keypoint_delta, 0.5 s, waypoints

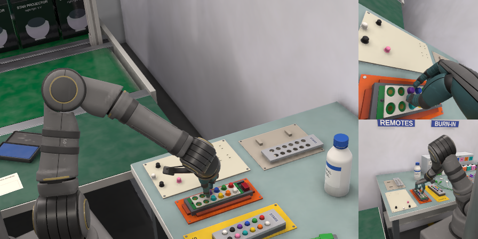R 2 932 1105, 0 100 2, 31 -2 95, 9, tips 12 23 104, 13 54 105, 5 37 61. Base. Camera 965, -4 55 84, 100 8 0

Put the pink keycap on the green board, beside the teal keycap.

R451479553502500503499500495t500500500i500500500m500500501 B500500500
